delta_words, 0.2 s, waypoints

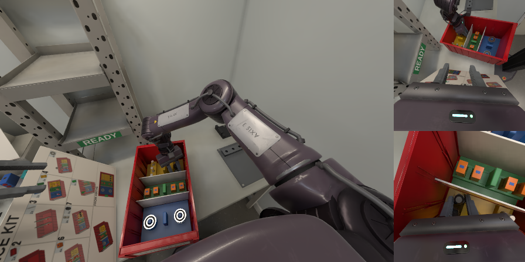R -101 606 317, 24 91 -34, -82 1 -57, 29. L -385 310 147, 46 77 45, 46 23 -86, 50. Base. Head -24 45. Camera 644, 0 71 70, 100 0 0

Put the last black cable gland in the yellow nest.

R up 33 L right 0 tipaway 0 B500500500 E501500
